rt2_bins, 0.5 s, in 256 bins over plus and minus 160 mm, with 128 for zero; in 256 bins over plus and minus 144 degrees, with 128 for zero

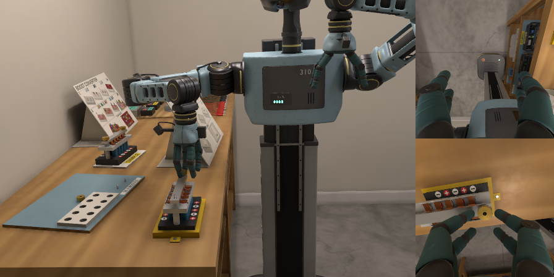R 403 -311 977, 0 0 -100, -99 13 0, 32, tips 18 -24 131, 19 24 131, -19 24 131, -19 -24 131. L 308 102 1187, 0 0 -100, 0 -100 0, 112, tips 19 66 131, 19 -66 131, -19 -66 131, -19 66 131. Base. Camera 1532 -133 1390, -96 -10 -28, -9 99 -5

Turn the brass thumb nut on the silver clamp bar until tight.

0 115 118 128 128 128 185 181 128 128 128 128 128 128 128 128 128 128 128 128 128 128 128 128 128 128 0 128 128 128 128 128 128 128 128 128 128 128 128 128 128 128
